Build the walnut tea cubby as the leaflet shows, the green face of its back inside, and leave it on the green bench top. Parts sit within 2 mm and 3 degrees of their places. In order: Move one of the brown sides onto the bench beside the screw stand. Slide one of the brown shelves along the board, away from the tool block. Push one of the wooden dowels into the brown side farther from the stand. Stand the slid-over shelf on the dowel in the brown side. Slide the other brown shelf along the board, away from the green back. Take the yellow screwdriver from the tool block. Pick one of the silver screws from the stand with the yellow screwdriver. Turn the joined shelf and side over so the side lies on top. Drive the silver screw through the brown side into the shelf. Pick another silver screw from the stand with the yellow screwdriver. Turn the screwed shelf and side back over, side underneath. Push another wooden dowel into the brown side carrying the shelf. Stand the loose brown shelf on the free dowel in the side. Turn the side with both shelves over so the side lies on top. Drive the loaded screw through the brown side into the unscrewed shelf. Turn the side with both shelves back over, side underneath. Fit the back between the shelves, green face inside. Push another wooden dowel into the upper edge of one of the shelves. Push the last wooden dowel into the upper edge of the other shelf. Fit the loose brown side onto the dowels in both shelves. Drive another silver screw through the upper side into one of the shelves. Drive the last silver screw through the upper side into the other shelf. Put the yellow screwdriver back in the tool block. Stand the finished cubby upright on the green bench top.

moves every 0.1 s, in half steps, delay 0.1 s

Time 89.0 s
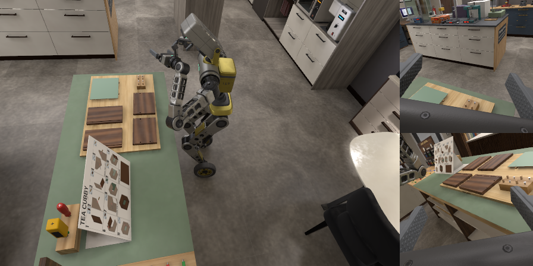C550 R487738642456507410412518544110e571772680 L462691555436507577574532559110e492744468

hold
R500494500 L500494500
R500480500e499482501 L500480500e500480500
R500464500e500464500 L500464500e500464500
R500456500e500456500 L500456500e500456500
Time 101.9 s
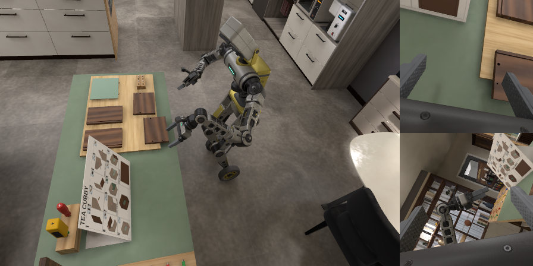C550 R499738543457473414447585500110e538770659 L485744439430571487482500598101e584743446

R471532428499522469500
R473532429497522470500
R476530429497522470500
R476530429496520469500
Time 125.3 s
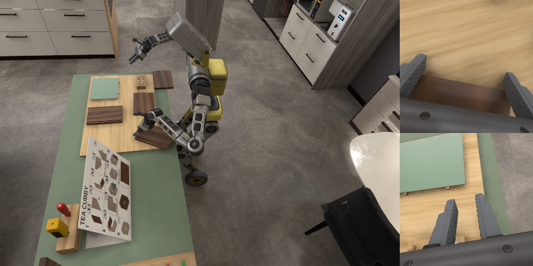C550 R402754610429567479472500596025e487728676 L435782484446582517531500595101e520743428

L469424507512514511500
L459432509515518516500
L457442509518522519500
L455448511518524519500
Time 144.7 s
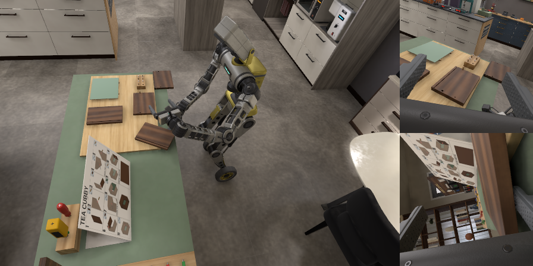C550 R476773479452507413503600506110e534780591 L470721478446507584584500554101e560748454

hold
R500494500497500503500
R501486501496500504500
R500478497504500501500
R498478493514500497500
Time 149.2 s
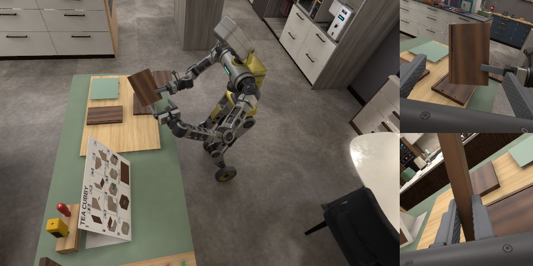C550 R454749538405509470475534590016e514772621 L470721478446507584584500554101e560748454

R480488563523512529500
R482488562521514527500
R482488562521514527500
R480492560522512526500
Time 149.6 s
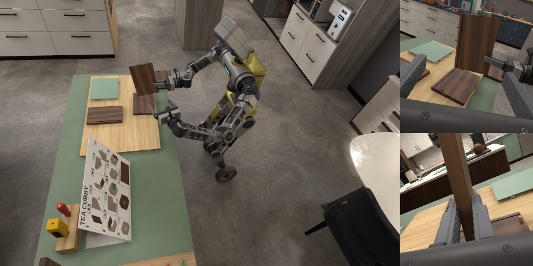C550 R451747550402495479478516596016e514771629 L469721478446507584584500554101e560748454

R474514561519510523500
R470540559515510519500
R472554542509506511500
R480550525
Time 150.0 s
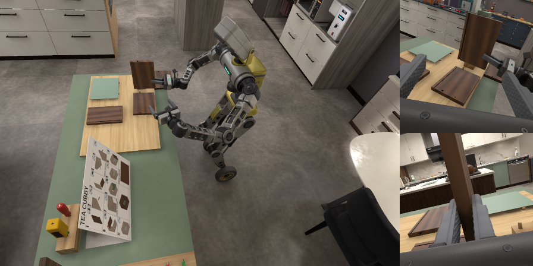C550 R445752563403482484484500599016e516769640 L469721478446507584584500554101e560748454

R489528512
R497508503
R500498500499500501500
hold
hold
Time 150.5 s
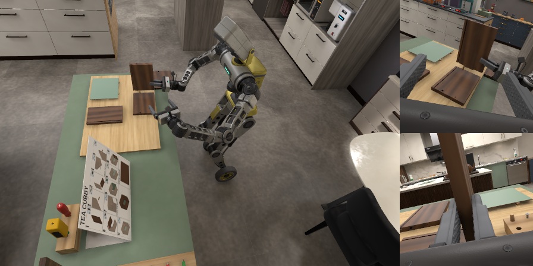C550 R443758565403482484484500599016e518769642 L470721478446507584584500554101e560748454

R499504499499500501500
R499510499499498501500
R500510497
hold
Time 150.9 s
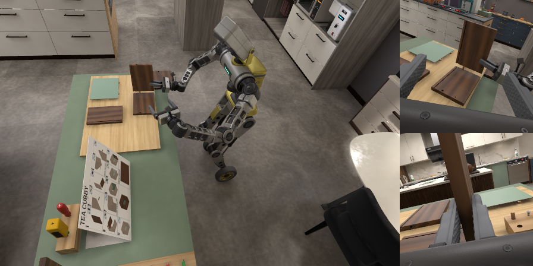C550 R442759565403482484483500599016e518769642 L469721478446507584584500554101e560748454

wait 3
R500496500
hold
R500496500
hold
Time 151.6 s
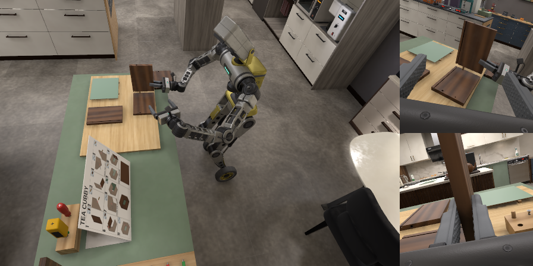C550 R442759565403482484483500599016e518769642 L469721478446507584584500554101e560748454

hold
R500500500
R500502500
R500504500
R500506500
R500506500
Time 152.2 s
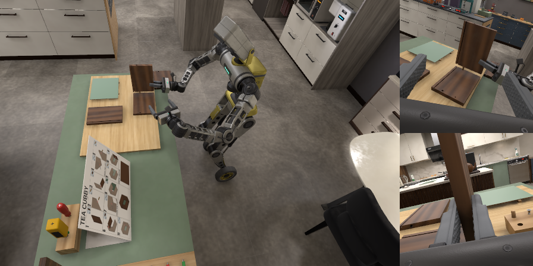C550 R442760565403482484483500599016e518770642 L469721478446507584584500554101e560748454

R501506499
R501504499
R501506499
hold
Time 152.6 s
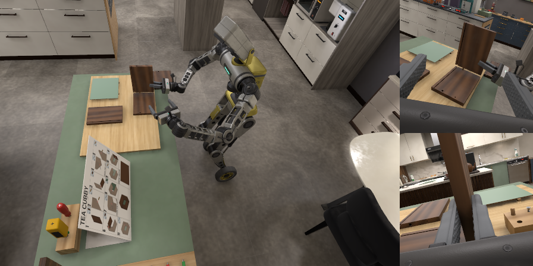C550 R442761565403482484484500599016e519770642 L470721478446507584584500554101e560748454

hold
hold
R500508497
R500516497
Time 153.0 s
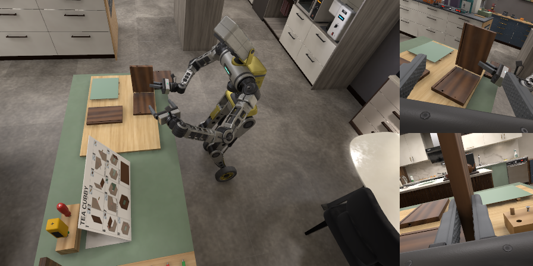C550 R442762565403481484484500599016e519770642 L470721478446507584584500554101e560748454

R500522500
R499524499
R499522499
R499520499
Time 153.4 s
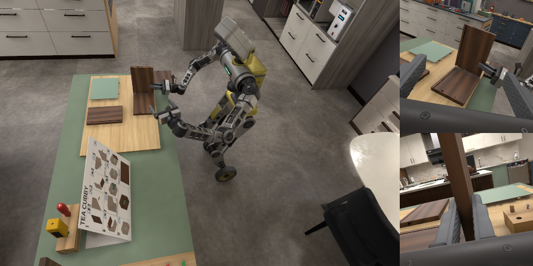C550 R443763565403479484484500599016e519771641 L470721478446507584584500554101e560748454

hold
hold
R500508500500500497500
R500498500500500500500
hold
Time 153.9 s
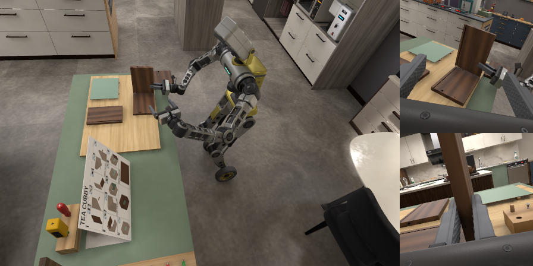C550 R443764565403480485484500599016e519771641 L470721478446507584584500554101e560748454

R501498501499500501518
hold
hold
hold
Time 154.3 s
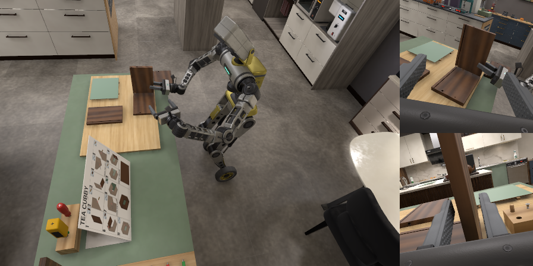C550 R443763565403480485484501599034e519771641 L470721478446507584584500554101e560748454

hold
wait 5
R497502500
hold
hold
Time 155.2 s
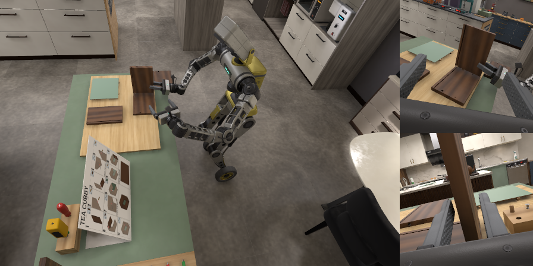C550 R442763565403479485484500599034e519771641 L470721478446507584584500554101e560748454

hold
R526504504
R553508508501500499497
R571500511503498494500
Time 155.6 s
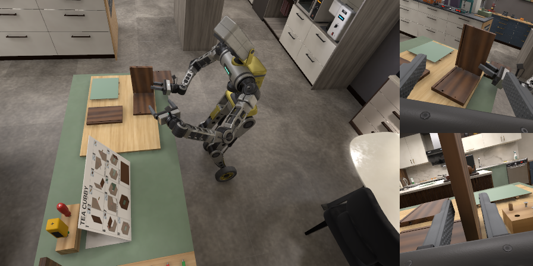C550 R446764565403480485484500599034e520771642 L469721478446507584584500554101e560748454

R574480511502498491493
R547446508503498481500
R516414504506496473493
R503398500509494470500e449464494
